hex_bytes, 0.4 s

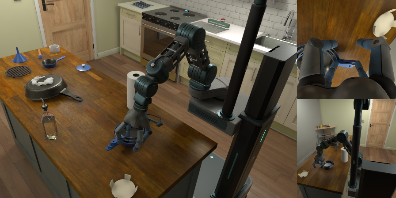R -33 733 751, -19 97 -16, -92 -24 -32, 79, tips 0 -47 157, 51 0 158, 0 51 158, -51 0 158. Base. Camera 818, 3 56 83, 100 -5 0

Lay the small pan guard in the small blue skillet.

C2D9108FC5B790F668AB180086280179E80080280079E802870800802800800800
